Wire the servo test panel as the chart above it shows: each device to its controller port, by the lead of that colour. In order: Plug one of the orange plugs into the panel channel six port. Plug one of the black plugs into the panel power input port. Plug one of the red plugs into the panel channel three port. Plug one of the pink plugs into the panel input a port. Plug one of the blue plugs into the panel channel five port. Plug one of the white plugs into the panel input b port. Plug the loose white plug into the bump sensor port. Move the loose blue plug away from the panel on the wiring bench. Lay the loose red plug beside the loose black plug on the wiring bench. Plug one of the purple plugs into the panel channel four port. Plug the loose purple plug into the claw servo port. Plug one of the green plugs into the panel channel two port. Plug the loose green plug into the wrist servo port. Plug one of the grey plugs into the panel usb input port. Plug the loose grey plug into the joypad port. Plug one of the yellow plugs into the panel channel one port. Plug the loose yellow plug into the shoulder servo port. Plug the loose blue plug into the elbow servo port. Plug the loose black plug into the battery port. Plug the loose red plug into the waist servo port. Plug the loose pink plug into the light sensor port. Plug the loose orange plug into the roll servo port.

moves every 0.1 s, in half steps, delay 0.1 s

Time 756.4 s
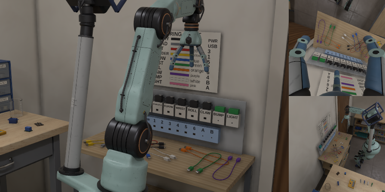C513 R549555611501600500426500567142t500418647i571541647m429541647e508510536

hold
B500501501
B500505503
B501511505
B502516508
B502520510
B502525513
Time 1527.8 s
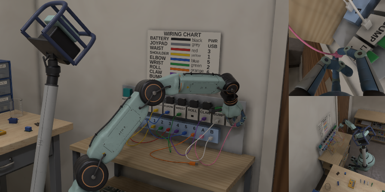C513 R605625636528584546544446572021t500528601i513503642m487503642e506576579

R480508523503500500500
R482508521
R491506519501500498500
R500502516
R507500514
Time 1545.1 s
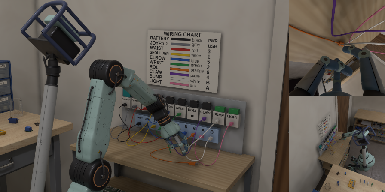C513 R545654620550585486582448477035t500528602i521512647m479512647e466557570

hold
hold
hold
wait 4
R503510503500502500500
R506522505
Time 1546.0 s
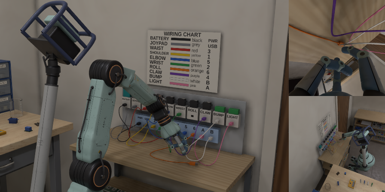C513 R545654620550585486582448477033t500528602i520511647m480512647e467557571

R510532506500502500500
R509536505
R506534505
R505530504
R502524501
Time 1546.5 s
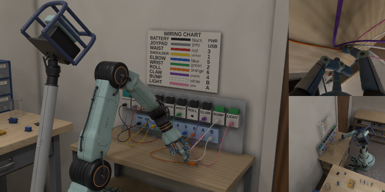C513 R547663622550585485582448476033t500528602i520512647m480512647e471559576

R500518500
R500510500
R500504500
hold
hold
hold
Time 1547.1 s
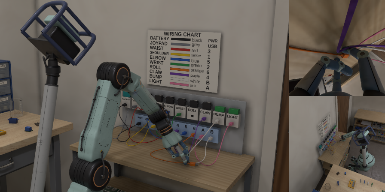C513 R547666622550585486582448476033t500528602i520512647m480512647e472560578

hold
R505500497500504500500
R512500492500506500500
R516502490500506500500
R519502490
R521500491
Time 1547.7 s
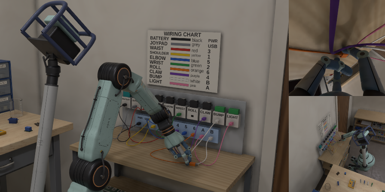C513 R551666620549585484581448473033t500528602i520511647m480512647e473561578

R517500493
R510500498
hold
hold
hold
hold
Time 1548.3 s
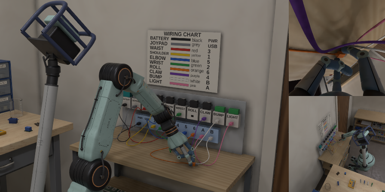C513 R553666619550585484581448473033t500528602i520511647m480512647e474561579

Ri489494498m510494499
Ri483490491m517490491
Ri483490491m517490491
R501500498i483491490m517491490
Ri482495489m518495489
Ri481498489m519497489
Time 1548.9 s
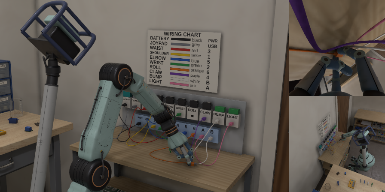C513 R553666619550585484581448473021t500528602i513502643m486503644e474561579

Ri481499490m519499490
Rt500500498
hold
hold
R497496495
R492490488
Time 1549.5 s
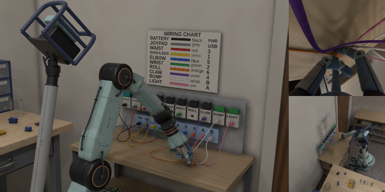C513 R553666618550585484581448473020t500528600i513502643m487503643e474561578

R486480477
R479468469
R475456465499496502500
R474450469499490502500
R476440485499476502500
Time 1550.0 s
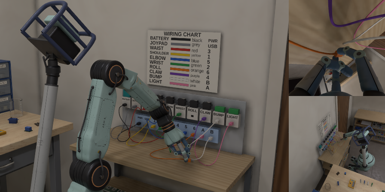C513 R547656611550585486582448476020t500528600i513502643m487503643e464556568

R477430502500462503500
R477422514500452506500
R479420521500448506500
R485422529500446503500
R490430539500446503500
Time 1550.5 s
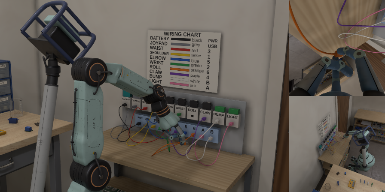C513 R541635615549587508586450514020t500528600i513502643m487503643e450554555

R501446557500448503500
R513456577500446500500
R524470592501448498500
R530478600503448500500
R530484603504448498500
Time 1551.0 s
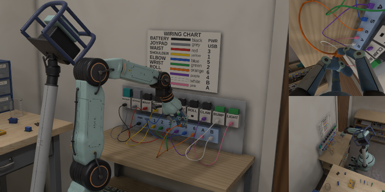C513 R545624637539587530569451553020t500528600i513502643m487503643e457554561

R532488601504450498500
R532496594504458498500
R531506580504470498500
R527516563503482500500
R525522548503492500500
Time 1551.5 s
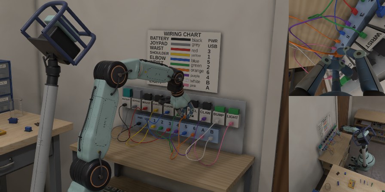C513 R552623661527586543548449572020t500528600i513502643m487503643e472559575

R519518530
R513510519
R506506508
hold
R500500500
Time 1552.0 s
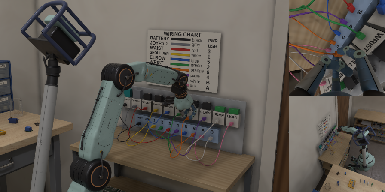C513 R555626666527586544547448572020t500528600i513502643m487503643e476561579

hold
hold
R506502508503500497500
R511502515507498495500
R511500518507498495500
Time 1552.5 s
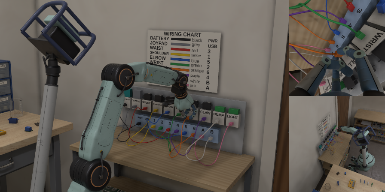C513 R556626668528584546546446571020t500528600i513502643m487503643e477562579

R510500516
R510500516
R510500513
R508500512
R506500511
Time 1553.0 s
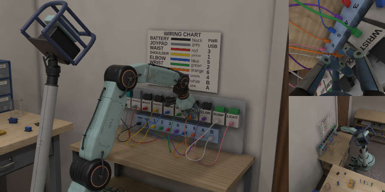C513 R559626671529583547545444570020t500528600i513501642m487502643e479563582

hold
hold
hold
hold
hold
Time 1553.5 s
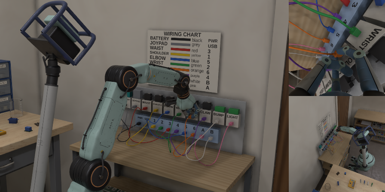C513 R559626672529583548545444570020t500528600i513501642m487502643e479564582

hold
Rt500500502i507504499m493504499
Ri508505499m492505499
Ri508505499m492505499
Ri507505498m492505498
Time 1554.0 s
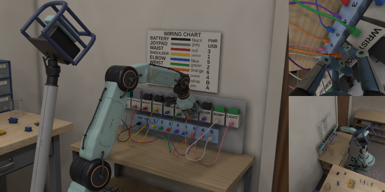C513 R559626672529583548545444570029t500528602i518504641m481506641e480564582

Rt500500499i506506503m496505503
Rt500500498i501505505m500504504
Ri497503503m504502503
Ri497502503m503501503
Ri498501502
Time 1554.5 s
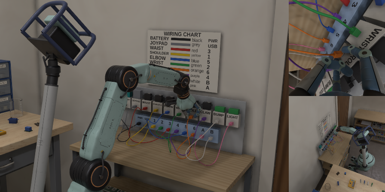C513 R559626672529583548545444570033t500528600i520510644m479511645e480564582

Rt500500501m501501502
hold
Rt500500502
hold
R497500492
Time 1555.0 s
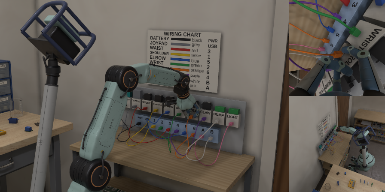C513 R559626672529583548545444570034t500528602i520511646m480512647e480564582

R490502481500500503500
R488504477499498507500
R493504478498498511500
R497504485499498510500
hold
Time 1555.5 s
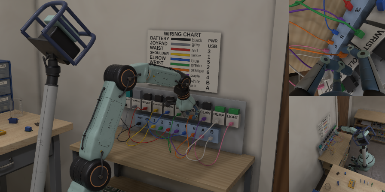C513 R557627667523585547547448571033t500528603i520511646m480512647e479563580

hold
hold
R500500500i491495501m509495501
Rm509495500
Ri491495500m509495500
hold
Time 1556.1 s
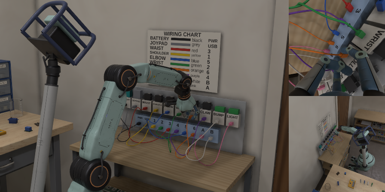C513 R557627667523585548547448571024t500528602i514508648m487508647e479563580

hold
hold
hold
hold
Rt500500499
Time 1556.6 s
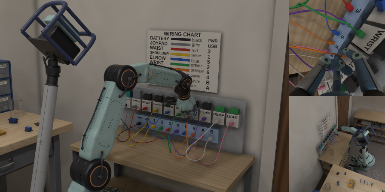C513 R557627667523585548547448571019t500528602i511506647m490506647e479563580

Rt500500498
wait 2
R500500506
R502498510t500500501
R504498511t500500502
R504498514i499502500m501501499
R507498517500500500500i499506501m501504500
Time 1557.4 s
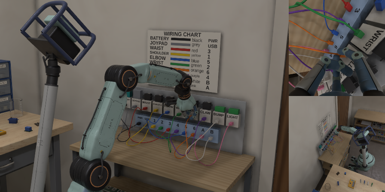C513 R557627668523585547548448571017t500528602i510502646m489503646e480563581

R508496518i499511501m502509500
R510498519t500500498i499517502m503515501
R511498520i502518504m502516503
R510498516i503519504m501517504
R510498516
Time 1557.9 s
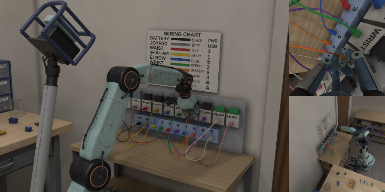C513 R558626670522586546548449571017t500528601i511501645m490501645e482565583

R508500518
R507502517
R502502507
R495498496
R491494489
